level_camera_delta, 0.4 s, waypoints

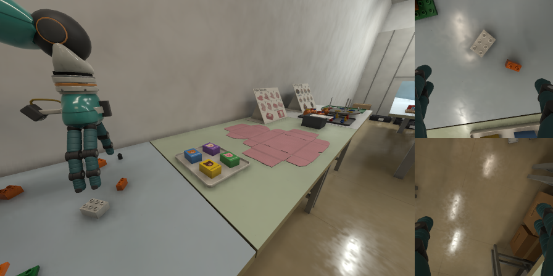R 501 43 -28, 0 100 0, -87 0 49, 126, tips 0 -75 146, 12 74 147, -12 74 147. L -238 168 264, 1 100 -5, -35 5 93, 126, tips 0 75 145, 12 -73 147, -12 -74 147. Base. Head 22 22. Camera 291, 0 38 92, 100 0 0

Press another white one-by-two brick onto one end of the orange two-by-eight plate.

R500500500i500500500m500500500 L481505513500509501500t500495501i500502501m500503501 B500500500
